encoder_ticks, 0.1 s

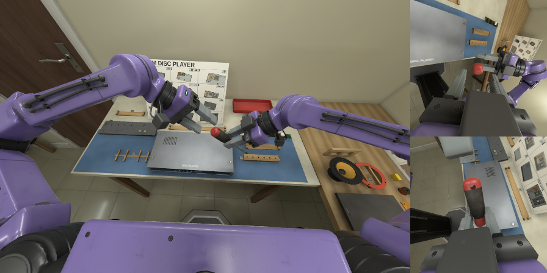R joints 119 66 68 132 -40 -55 -21, 381 -68 196, 2 70 -71, 100 -3 1, 29. L joints 103 54 98 123 -37 -69 86, 382 14 277, -2 -71 -71, -3 -71 71, 55. Torso joints 665. Base. Head 2 55. Camera 122 3 590, 57 2 -82, 4 -100 0
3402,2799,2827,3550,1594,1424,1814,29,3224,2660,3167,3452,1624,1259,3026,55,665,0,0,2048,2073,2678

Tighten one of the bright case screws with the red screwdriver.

3402,2800,2828,3551,1595,1425,1814,0,3224,2660,3167,3453,1624,1259,3027,55,665,0,0,2048,2073,2678
